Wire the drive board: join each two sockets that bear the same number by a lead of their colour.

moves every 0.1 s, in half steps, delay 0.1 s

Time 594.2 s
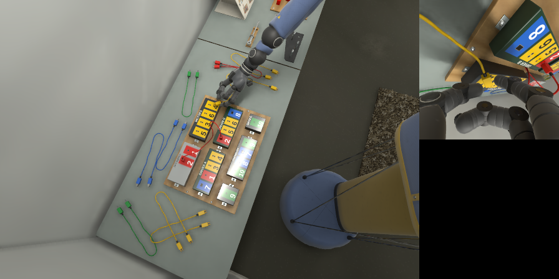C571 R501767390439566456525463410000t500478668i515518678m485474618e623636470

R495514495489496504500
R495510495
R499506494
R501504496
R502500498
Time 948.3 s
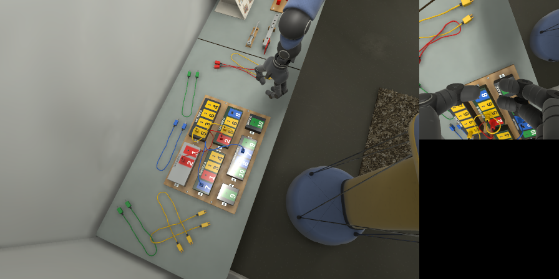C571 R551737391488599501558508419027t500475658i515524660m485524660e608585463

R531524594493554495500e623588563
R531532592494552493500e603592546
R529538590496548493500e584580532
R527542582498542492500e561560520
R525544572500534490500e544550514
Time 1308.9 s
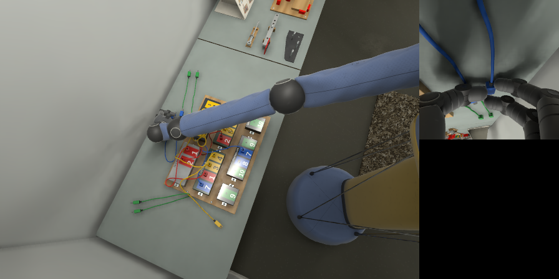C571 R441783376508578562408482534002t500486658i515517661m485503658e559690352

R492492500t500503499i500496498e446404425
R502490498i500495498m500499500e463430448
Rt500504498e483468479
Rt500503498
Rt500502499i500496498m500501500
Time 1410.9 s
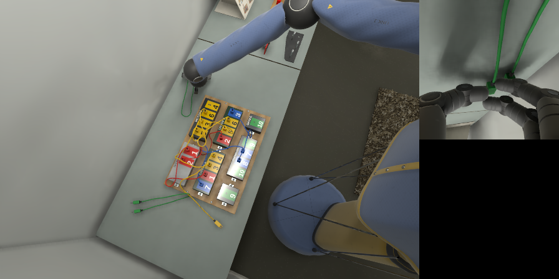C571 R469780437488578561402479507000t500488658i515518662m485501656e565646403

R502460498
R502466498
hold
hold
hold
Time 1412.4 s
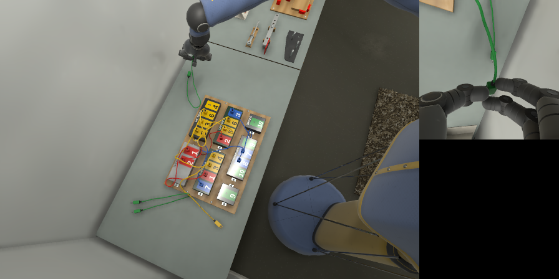C571 R471745437483593531404477517000t500489658i515518663m485500656e582620428

R507432505461500510500m500492495e559490547
R509434504461502508500e550494537
R511436504461502508500e546500534
R511438504461502510500e546502534
R513442505461500510500e546506527
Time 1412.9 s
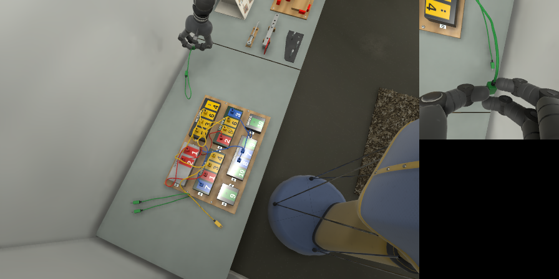C571 R473729438476597499406477526000t500489658i515519664m485499657e597616440

R514438507461502510500
R518440507461504510500
R519444504461506510500
R520438506463508510500
R520440506463510510500
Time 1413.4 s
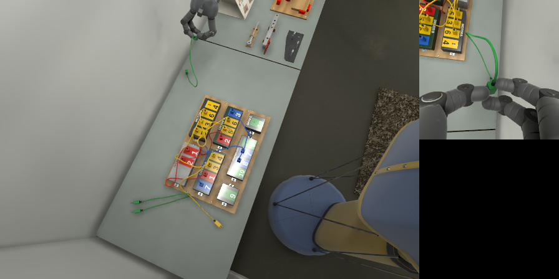C571 R476714440468590469409480537000t500489658i515519664m485499657e610617448

R522440506464512512500
R526438507466514511500
R530434508467516511500
R534432507468518513500e577528525
R538430507470520514500
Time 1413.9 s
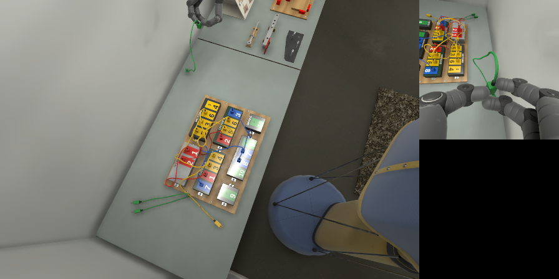C571 R482698442456574450416486553000t500489658i515519664m485499657e626622455

R548426506478524511500
R558422504487526507500
R568428502495526505500
R574438501496528503500
R584452499498528500500e618502511
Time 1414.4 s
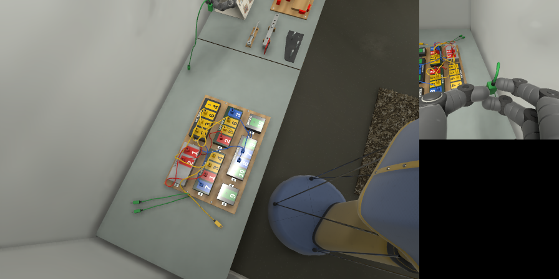C571 R496680445439564453432489572000t500489658i515519664m485499657e654628462

R587464498498528500500e621502504
R595478495498528502500e630506498
R596490493500528502500i500477487e625508493
R598498490500528500500t500514491i500480489m500495497e624506487
R595498487498528500500t500511493i500482491m500497498e617496484
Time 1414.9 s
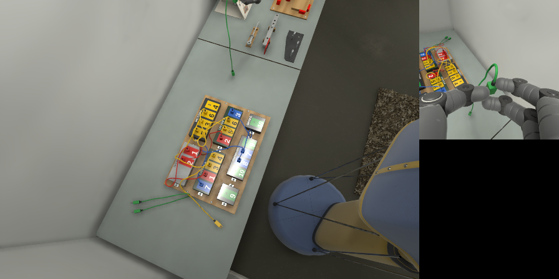C571 R520674446429563471453488588000t500489658i515519664m485499657e687628464

R594504481498526500500t500508495i500484492m500499500
R596506478500526500500
R593506477500524500500
R589510476500522500500
R573508477500516500500
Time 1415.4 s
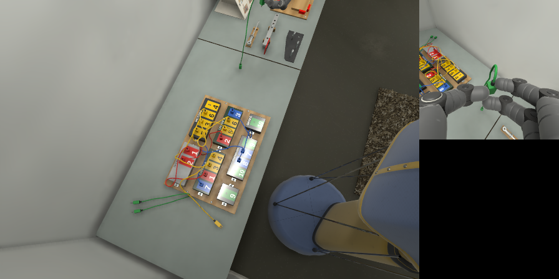C571 R544675442423563488476489596000t500489659i515518664m485500657e716627459

R559508480500512500500t500509494
R551506481500510500500
R543506483500508500500e552498477
R530502488e537510482
R519502492e524520487
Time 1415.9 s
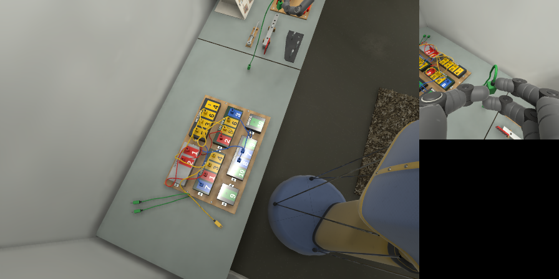C571 R559677439422563497486488598000t500489659i515518664m485500657e733624453

R513502491500502498500e516528491
R513500491e520528490
R514500489500502500500e522524487
R514500491e524524487
R514498491500502500500e522526487
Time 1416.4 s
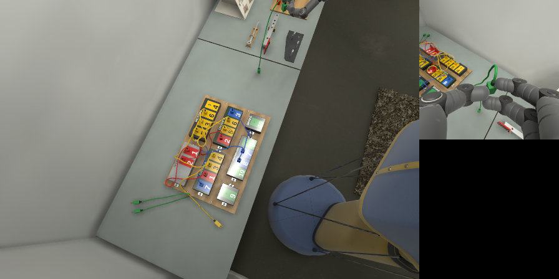C571 R563679438423563497488489599000t500489659i515518664m485500657e736631450

R516500491500502500500e520520486
R522502489500502500500e531502483
R524502489e531486483
hold
hold
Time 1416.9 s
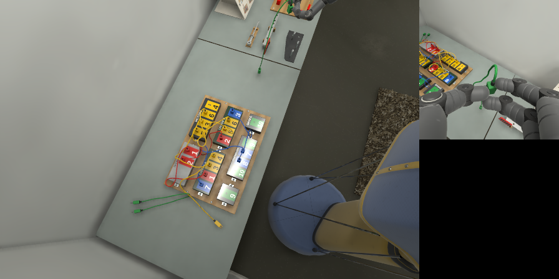C571 R568679436422563498489489599000t500489659i515518664m485500657e741634447

R499498496
hold
hold
hold
hold
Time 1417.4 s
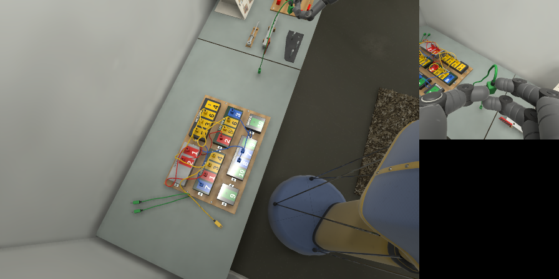C571 R568679436422563498489489599000t500489659i515518664m485500657e742634447

hold
hold
hold
hold
hold
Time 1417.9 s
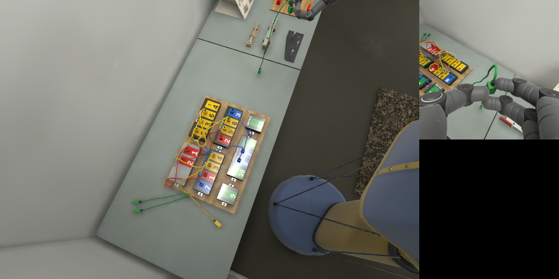C571 R568679436422563498489489599000t500489659i515518664m485500657e742634447

hold
R486514480497496505500
R472532465494490511500
R462546453491484516500t500510494i500484492m500498499
R459552449492482520500
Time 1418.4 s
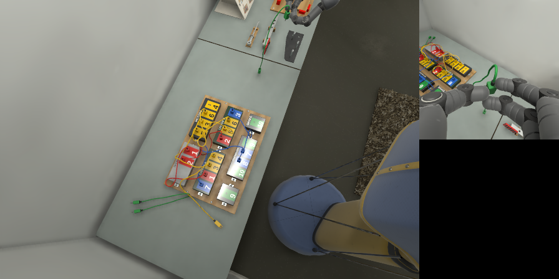C571 R564684432420559493485491598000t500489659i515518664m485500657e741637447

R455558442490480520500t500512493i500482491m500496498
R457556439490480520500t500514491i500481490m500495497
R461556439488480521500t500515489i500479488m500493495
R464556436490480520500t500517488i500477487m500492494
R468556433492482520500t500519487i500476486m500491494e483568485
